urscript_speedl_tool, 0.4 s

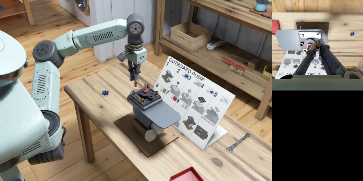R 1 684 936, 1 100 -1, -61 1 79, 6. Base. Camera 1008, 0 63 78, 100 0 0

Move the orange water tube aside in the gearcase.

speedl(in_tool([-0.062, 0.083, 0.126, 0.00, 0.00, 0.00]), a=5)
rq_move(255)
set_base([0.000, 0.000, 0.000])
